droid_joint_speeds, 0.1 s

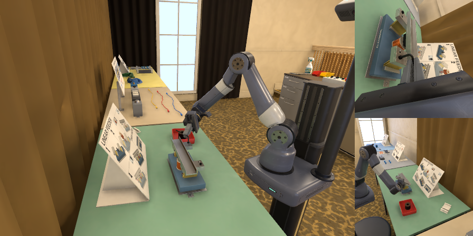R joints 65 43 94 68 86 -40, 408 -261 140, 75 60 -30, 32 7 95, 4. Torso joints 491. Base. Camera 873 496 586, -45 -81 -38, -88 48 2

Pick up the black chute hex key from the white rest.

[-0.12, 0.23, -0.46, -0.35, 0.41, 0.08, 1.00, 0.000, 0.000, 0.000, 0.00]
